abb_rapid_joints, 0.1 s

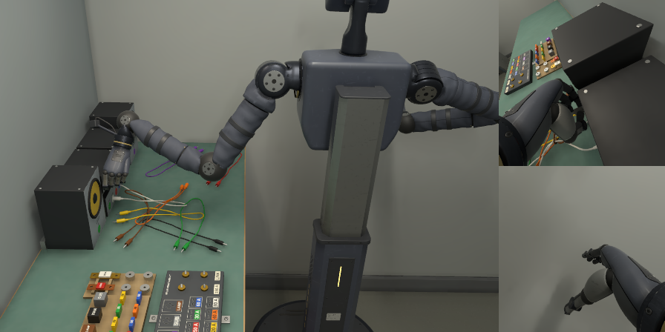R joints 21 73 -71 138 -47 -67 105, 449 -257 202, 71 0 -71, 71 0 71, 96, tips 15 -12 123, 21 106 124, 4 106 125, -13 107 122, -28 104 102. L joints -12 30 75 88 -16 -108 103, 31 742 114, 9 26 -96, 100 -1 9, 0, tips 14 -36 105, 19 -57 108, 7 -45 62, -10 -43 56, -22 -42 51. Torso joints 832. Base. Camera -1297 323 929, 88 -3 -48, -2 -100 2
T_ROB_R: MoveAbsJ [21.3,73.4,-70.6,137.7,-46.5,-67.1,105.0], vmax, fine, tool0;
T_ROB_R: g_MoveTo 96.0;
T_ROB_R: Set_thumb [15.0,-12.1,123.1];
T_ROB_R: Set_index [21.1,105.7,124.2];
T_ROB_R: Set_middle [4.0,106.4,125.3];
T_ROB_R: Set_ring [-12.5,106.8,121.6];
T_ROB_R: Set_little [-28.1,104.4,102.2];
T_ROB_L: MoveAbsJ [-12.2,29.6,75.5,88.3,-16.2,-108.5,103.2], vmax, fine, tool0;
T_ROB_L: g_MoveTo 0.0;
T_ROB_L: Set_thumb [13.5,-36.3,104.9];
T_ROB_L: Set_index [18.5,-56.6,107.8];
T_ROB_L: Set_middle [6.7,-44.7,62.4];
T_ROB_L: Set_ring [-10.0,-43.4,55.7];
T_ROB_L: Set_little [-21.8,-41.6,51.0];
Set_torso [832.3];
Set_base [0.0,0.0,0.0];

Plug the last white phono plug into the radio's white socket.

T_ROB_R: MoveAbsJ [21.5,72.7,-70.7,138.0,-46.2,-67.6,103.8], vmax, fine, tool0;
T_ROB_R: Set_thumb [14.9,-12.0,123.1];
T_ROB_R: Set_index [21.1,105.6,124.2];
T_ROB_R: Set_middle [3.9,106.3,125.3];
T_ROB_R: Set_ring [-12.6,106.7,121.6];
T_ROB_R: Set_little [-28.1,104.3,102.2];
T_ROB_L: MoveAbsJ [-12.0,31.0,75.5,85.9,-16.0,-107.0,103.1], vmax, fine, tool0;
T_ROB_L: Set_thumb [21.5,-62.8,86.2];
T_ROB_L: Set_index [24.6,-30.3,86.7];
T_ROB_L: Set_middle [6.7,-44.5,62.6];
T_ROB_L: Set_ring [-10.2,-43.7,55.4];
T_ROB_L: Set_little [-21.1,-40.9,51.3];
Set_base [0.1,0.0,0.0];
